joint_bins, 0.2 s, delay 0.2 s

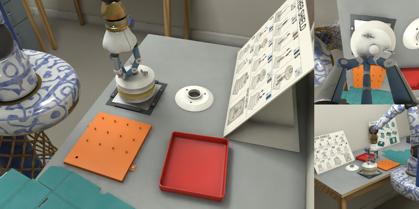R joints 28 15 54 126 -18 46 64, 385 118 105, 1 -1 -100, 90 -44 1, 1, tips 0 -8 144, 7 7 144, -6 4 144. Torso joints 526. Base. Camera 729 -473 614, -28 67 -69, 94 34 -6

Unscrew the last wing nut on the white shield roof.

144 142 153 127 107 136 56 0 128 128 128 128 128 128 128 128 128 128 128 128 128
